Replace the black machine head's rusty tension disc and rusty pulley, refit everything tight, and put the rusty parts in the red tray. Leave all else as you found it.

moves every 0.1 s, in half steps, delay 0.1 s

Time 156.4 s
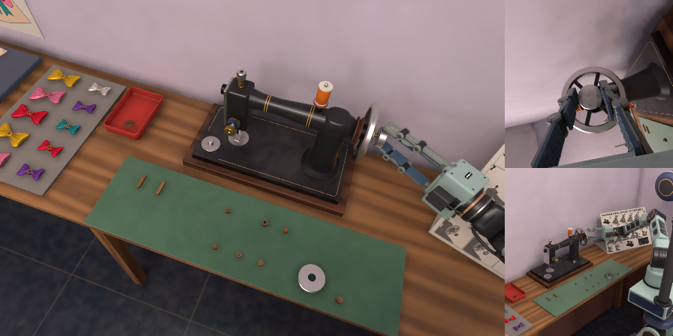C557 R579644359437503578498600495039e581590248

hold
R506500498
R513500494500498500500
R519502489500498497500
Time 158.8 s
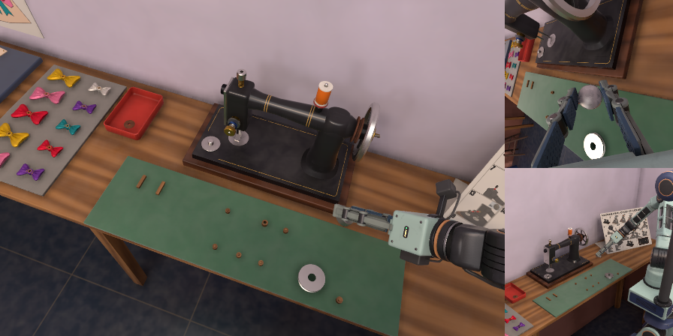C557 R556663325454571554588542521039e561548235

R437530483501488465500
R439528482502488466500
R439528482501486467500
R445530482501488470500
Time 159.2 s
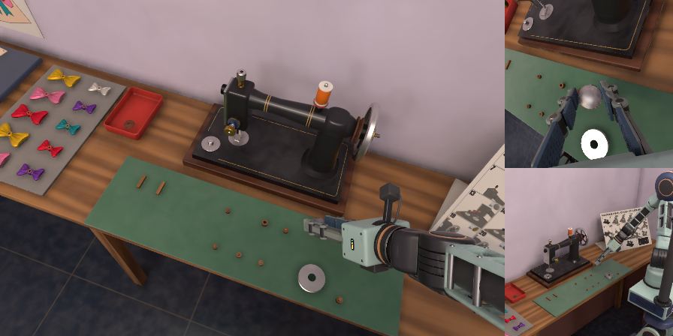C557 R542670321469580551594518530039e556542234

R450536485500490473500
R461540489500492479500
R474540491500494484500
R485536495501496492500
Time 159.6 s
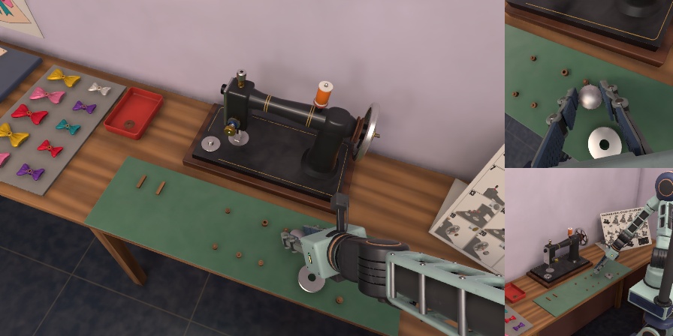C557 R533678319480585549593501536039e560547236

R494528500
R500520500
R500512500
hold
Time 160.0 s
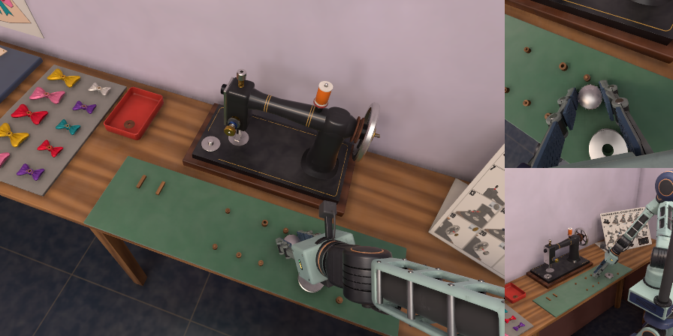C557 R533683319481585550593500537039e565552236

hold
R500500500500500500500
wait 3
R500500500500500500515
R500500500500500500510
